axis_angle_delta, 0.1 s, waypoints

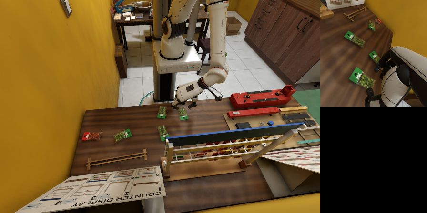R 437 13 44, -8 0 -100, -1 -100 0, 34, tips 22 28 162, 22 105 164, 8 62 105, -14 57 94, -30 56 84. Base. Camera 940 -200 743, -60 9 -79, 13 99 1

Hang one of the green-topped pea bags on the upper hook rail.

position: 0.0 0.0 -2.1; gripper: 3.4; thumb: 0.0 0.0 0.0; index: 0.0 0.0 0.0; middle: 0.0 0.0 -0.1; ring: 0.0 0.0 0.0; little: 0.0 0.1 -0.1
base: 0.1 0.1 0.0
